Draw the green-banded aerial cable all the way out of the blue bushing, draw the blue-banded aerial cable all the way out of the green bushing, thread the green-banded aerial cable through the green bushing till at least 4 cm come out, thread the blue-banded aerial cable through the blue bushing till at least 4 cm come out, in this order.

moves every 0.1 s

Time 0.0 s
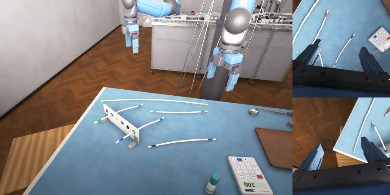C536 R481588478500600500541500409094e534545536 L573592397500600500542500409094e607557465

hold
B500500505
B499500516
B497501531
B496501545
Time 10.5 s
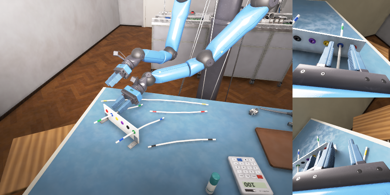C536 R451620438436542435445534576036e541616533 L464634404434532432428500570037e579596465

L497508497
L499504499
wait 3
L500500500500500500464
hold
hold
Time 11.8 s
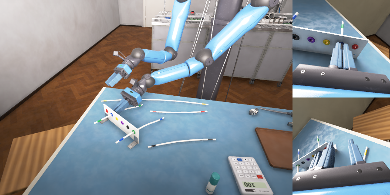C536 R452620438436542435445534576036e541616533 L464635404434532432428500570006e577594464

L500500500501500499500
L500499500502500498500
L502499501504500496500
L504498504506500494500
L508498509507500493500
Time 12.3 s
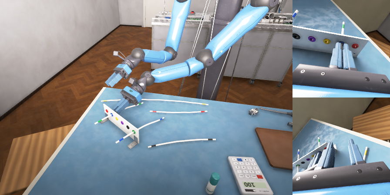C536 R451620438436542435445534576036e541616533 L465635404436540434428500570006e578595464

L512497514507500494500
L516497518505500496500
L519498521
L522499522
L522500523499500501500
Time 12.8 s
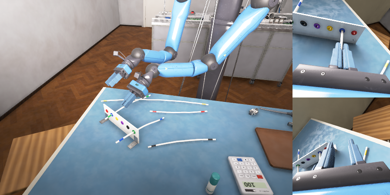C536 R451620438436542435445534576036e541616533 L474634415439548437428500570006e588604469

L522500523498499501500
L522500524
L520499521
L516500517
L510500510500500501500
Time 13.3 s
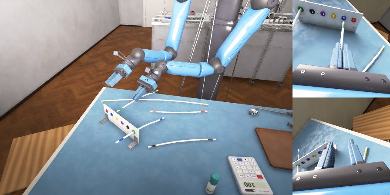C536 R452620438436542435445534576036e541616533 L486634427439547436428500569006e601611475

L504500505
hold
L500500500
hold
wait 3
R504500496501500501500 L504497496
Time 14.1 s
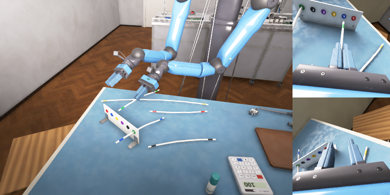C536 R452620438436542435445534576036e541616533 L487634428439546436428500569006e602612476

R509500491501499502500 L509493492501499501500
R515501483501498503500 L517490485502498502500
R522502476502498504500 L524488478503498503500
R528502469503498506500 L531489471504497504500
R531502465504497507500 L536492467504496505500
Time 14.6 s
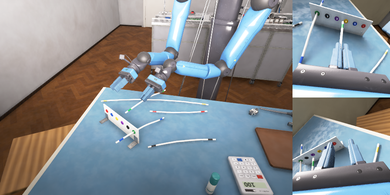C536 R461621427435540435441527576036e542616530 L497629418439547436426493567006e610615473

R532501464503497507500 L537496465504496505500
R532502465503497507500 L538498464504496505500
R532503465503497507500 L538499464504496505500
R532502465503497507500 L538499464505496506500
R532502464504497507500 L538500464505496506500
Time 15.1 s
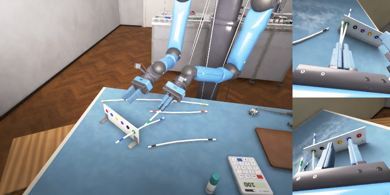C536 R479622407434535434434513574036e545613520 L518628397438546436423479560006e623618472

R531503464504497506500 L537502465504496505500
R529504465503497506500 L535506468504497504500
R526506465502497506500 L532509471504497504500
R519509467502498504500 L526510476503497504500
R510513470502498503500 L519511482502498502500
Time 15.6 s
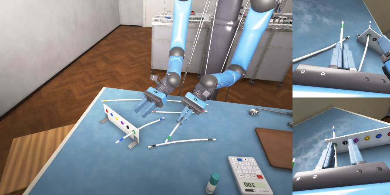C536 R493625387433532433430501571036e547607505 L536631380438546436422468553006e629619472

R501517475 L512507489501498501500
R496519481 L506503495
R494517489
R495513494 L500500500
R497508497
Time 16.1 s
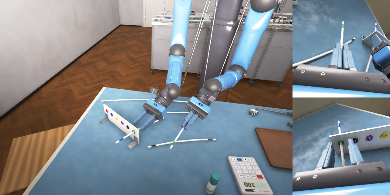C536 R492634378433531432429500570036e545599494 L540634377439546436421467552006e630619472

R498505498
hold
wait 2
R500500501500500500464
hold
hold
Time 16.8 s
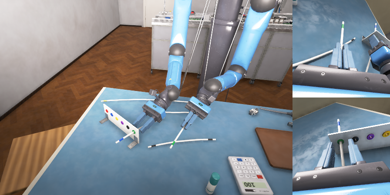C536 R491636377433531432429500570036e545598493 L540634377439546436421467552006e630619472

hold
hold
hold
hold
R500499500
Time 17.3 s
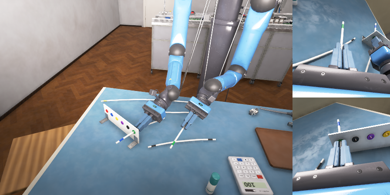C536 R491636377433531432429500570006e545598493 L540634377439546436421467552006e630619472

R500499500501500499500
R500499501502500498500
R501498502504501496500
R503498505507501494500
R507498508508500493500
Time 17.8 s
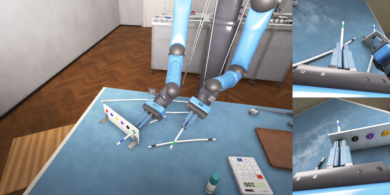C536 R492635378435540435429500571006e545599494 L540634377439546436421467552006e630619472

R512497513507500494500
R517497518504500496500
R520498521
R521499523
R522500524499500501500
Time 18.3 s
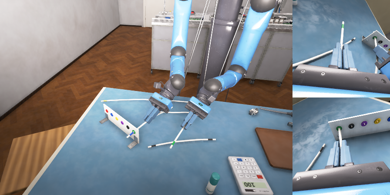C536 R501634388438548438429500570006e549606504 L540634377439546436421467552006e630619472

R522500524
R522500523
R520500521
R515500517
R510499510
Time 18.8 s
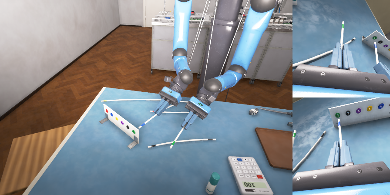C536 R513634400438547437429500570006e554613517 L540634377439546436421467552006e630619472

R505500504
hold
R500500500
hold
hold
hold
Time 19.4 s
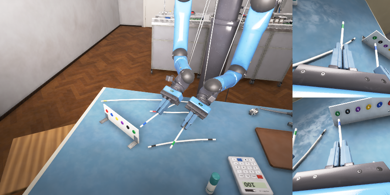C536 R514634401438547437429500570006e554613518 L540634377439546436421467552006e630619472

hold
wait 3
R495500504 L495500504499501499500
R489500509499500501500 L489500509498503497500
R481499516 L481499516495504495500
R473499523 L472499522493506493500
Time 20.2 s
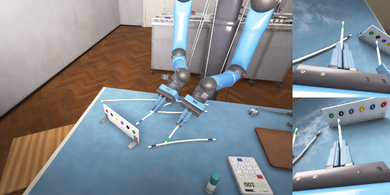C536 R508634406438546437429500570006e553615522 L533634382438546436422474557006e629619472

R466499528 L465500526492507491500
R461500530 L461500528492508490500
R461500527 L461500525492508491500
R463500523 L465500520493506492500
R470500516500499501500 L474499513495505494500
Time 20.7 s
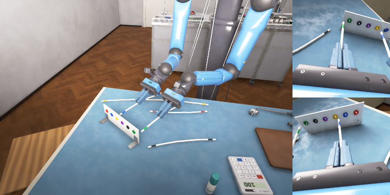C536 R487634421438546436428500570006e550617533 L513634395438547437428497569006e620617470

R479499510 L483499508497504497500
R488499506 L492500504498502499500
R495500502 L497499501
R499500501
hold
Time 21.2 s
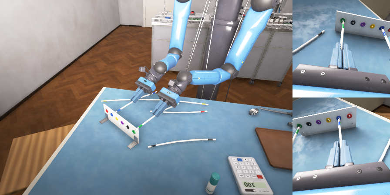C536 R483634423438545436428499569006e549618534 L510634397437546438429500571006e617617470

hold
R500500500
hold
hold
L500500499500499500500
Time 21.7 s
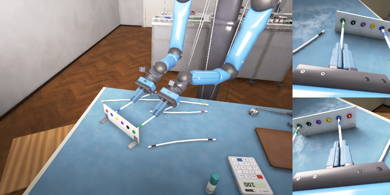C536 R483634423438545436428499569006e549618534 L510634397437546437429500571006e617617470

L499500498
L497500497500499500500
L496501495500499500500
L493500492500499500500
L489500489499499500500
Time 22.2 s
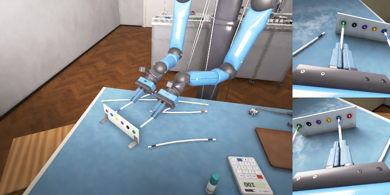C536 R483634423438545436428499569006e549618534 L507634393439546436428500569006e614616468

L486501485499499501500
L484501482499500502500
L482501481498500502500
L481502481496500503500
L483502483495500504500
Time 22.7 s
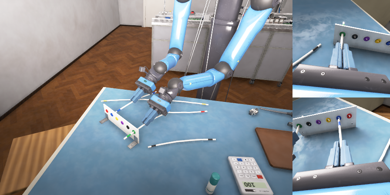C536 R483634423438545436428499569006e549618534 L497635383437540434427500569006e605611462

L486501485496500505500
L490500490497500504500
L494500494498501502500
hold
L500500500
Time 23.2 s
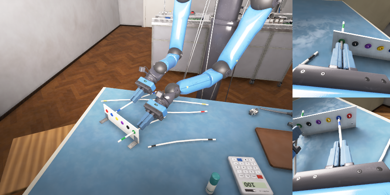C536 R483634423438545436428499569006e549618534 L493636379435534433428500569006e601609459

hold
hold
R499500499
hold
R497499497500500499500
R495499495
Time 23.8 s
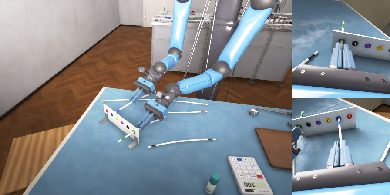C536 R481634422438546436428500569006e549617533 L493636379435534433428500569006e601609459

R493500492
R490500489
R487501486499500501500
R484501483498500502500
R482501482498500502500
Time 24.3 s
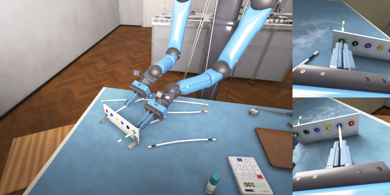C536 R474635415437544435428500569006e545615526 L493636379435535433428500569006e601609459

R481501481497500503500
R483502482495500504500
R486502484495500504500
R490501489496500504500
R493500493497500503500
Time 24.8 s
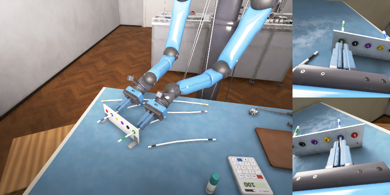C536 R466636406435534432428500569006e540612518 L493636379435535433428500569006e601609459

hold
hold
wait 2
R500500500500500500530 L500500500500500500530
hold
R500499500
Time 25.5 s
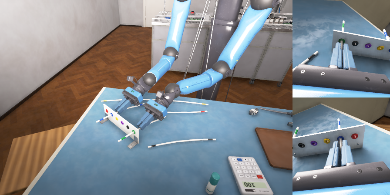C536 R466636406435533432428500569017e540611517 L493636379435534433428500569006e601609459

hold
hold
hold
L500499500
hold
hold
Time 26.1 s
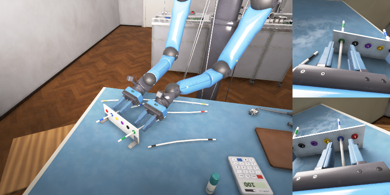C536 R466636406435533432428500569036e540611517 L493636379435535433428500569036e601609459

R501496501 L501496501
R502492502 L502491502
R505485505 L505485505
R508478508 L508478508
R512471512 L511471513
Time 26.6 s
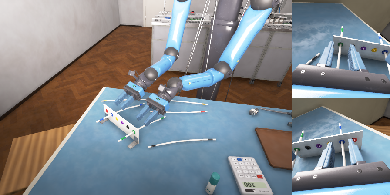C536 R468628408435533432428500569036e541613520 L496628382435535433428499569036e603610461

R514467516 L514467516499499500500
R515469517 L516469516
R515473515 L515474515
R511481511 L511482511
R506490506 L506489506
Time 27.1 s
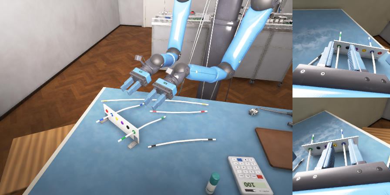C536 R476614416435533432428500569036e545615526 L503614390435534432427500569036e610614465

R502495502 L502495502
hold
L500500500
hold
hold
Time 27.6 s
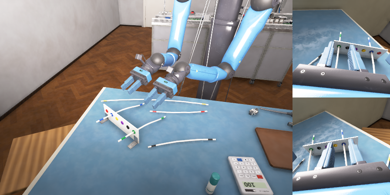C536 R476613416435533432428500569036e546616527 L504613390435534432427500569036e610614466

hold
hold
hold
hold
hold
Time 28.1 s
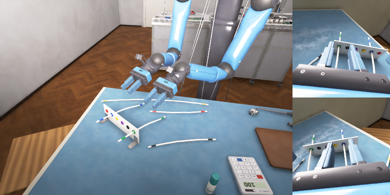C536 R476613416435533432428500569036e546616527 L504613390435534432427500569036e610614466

done
